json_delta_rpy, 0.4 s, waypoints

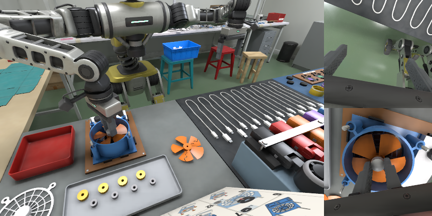R 399 -235 870, 0 0 -100, -94 -35 0, 23. L 266 381 972, 0 0 -100, 0 -100 0, 110. Base. Camera 789 -259 1223, -70 38 -60, 47 88 0

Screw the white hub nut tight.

{"right": {"position": {"x": -0.6, "y": -1.4, "z": -0.1}, "rotation": {"roll": -0.5, "pitch": 0.0, "yaw": -56.3}, "grip": 0.00}, "left": {"position": {"x": -0.1, "y": -0.6, "z": -0.2}}, "base": {"forward": 0.1, "left": -0.1, "turn_left": 0.0}}
